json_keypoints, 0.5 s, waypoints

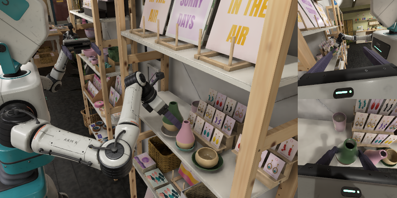R 598 -242 68, 62 -5 -78, -8 -100 -1, 90. L 365 170 285, 3 -99 -14, -100 -4 3, 128. Camera 132 -917 582, 41 79 -45, 88 -47 -2
{"right": {"points": [523.6, -236.6, 162.2, 602.3, -187.8, 68.3, 593.2, -297.0, 67.7]}, "left": {"points": [361.6, 289.1, 301.6, 291.5, 167.7, 287.3, 439.3, 173.1, 282.7]}}

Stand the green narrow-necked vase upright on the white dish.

{"right": {"points": [523.1, -234.8, 142.5, 601.0, -196.4, 48.6, 593.7, -284.5, 48.2]}, "left": {"points": [361.0, 289.4, 301.7, 290.9, 167.9, 287.4, 438.8, 173.4, 282.8]}}
